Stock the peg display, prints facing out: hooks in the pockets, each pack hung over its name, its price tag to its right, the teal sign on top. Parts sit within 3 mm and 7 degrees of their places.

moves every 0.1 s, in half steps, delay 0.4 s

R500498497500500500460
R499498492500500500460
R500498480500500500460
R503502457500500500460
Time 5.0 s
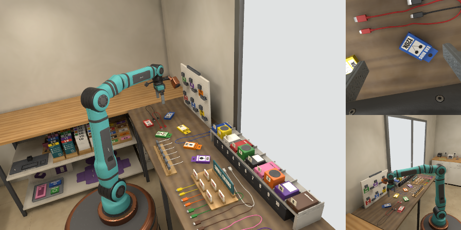C528 R455697670500600500463500593110

R507510429500500500460
R510520399499502504470
R511530372497502510500
R508538352491504521500
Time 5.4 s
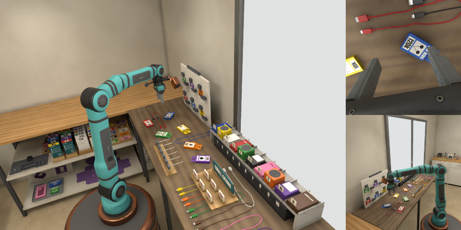C528 R455697668500600500463500593059

R507544341488506531500
R505544337486508537500
R505544337484508541500
R503540336484508543500
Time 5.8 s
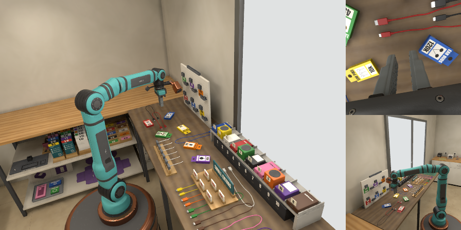C528 R456700653496600499464500593019

R503538336484506543500
R506534335485504542500
R508532337486502537500
R509526348489500527500
